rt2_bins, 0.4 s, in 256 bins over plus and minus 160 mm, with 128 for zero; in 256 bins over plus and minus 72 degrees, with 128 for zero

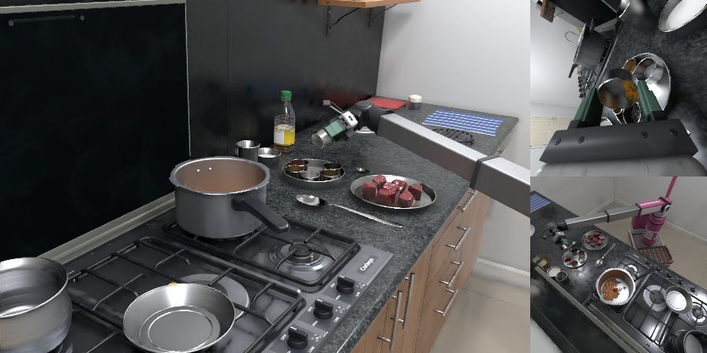R 544 -1088 117, 86 42 -28, 12 -71 -70, 55. Camera 1086 438 622, -20 -90 -38, -98 21 3

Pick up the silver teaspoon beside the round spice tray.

0 129 128 128 110 123 134 120
